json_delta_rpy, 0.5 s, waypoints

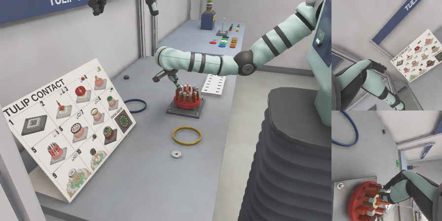R 501 -252 115, -41 -23 -88, 49 -87 0, 0, tips 13 31 104, 14 48 105, 6 38 52. L 466 278 500, 0 0 -100, -99 -14 0, 81, tips 13 10 103, 18 -89 104, 3 -89 105. Base. Camera 266 684 563, 25 -82 -51, -95 -30 1

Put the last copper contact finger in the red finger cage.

{"right": {"position": {"x": 0.3, "y": -1.8, "z": -2.5}, "rotation": {"roll": -1.9, "pitch": -1.4, "yaw": 0.4}, "thumb": {"thumb_x": 1.2, "thumb_y": 9.1, "thumb_z": -3.1}, "index": {"index_x": 1.1, "index_y": -9.3, "index_z": -3.3}, "middle": {"middle_x": 0.0, "middle_y": 0.0, "middle_z": -0.1}}, "left": {"position": {"x": 0.0, "y": -0.1, "z": 0.0}}, "base": {"forward": 0.0, "left": -0.1, "turn_left": 0.0}}
